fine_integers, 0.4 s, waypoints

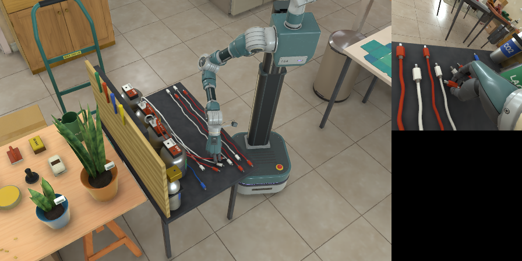R 354 -351 716, 2 11 -99, 98 -19 0, 10, tips 16 34 125, 24 60 126, 6 59 125, -10 43 56, -22 42 51. Base. Camera 1501 -564 2334, -64 5 -77, 7 100 1
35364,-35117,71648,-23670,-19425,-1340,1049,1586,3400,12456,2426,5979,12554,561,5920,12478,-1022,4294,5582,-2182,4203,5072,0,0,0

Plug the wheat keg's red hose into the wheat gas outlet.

35324,-35073,71578,-23643,-19408,-1285,0,1701,5056,11919,2245,5026,12253,549,5244,12193,-1065,4279,5554,-2108,4117,5122,2,15,2
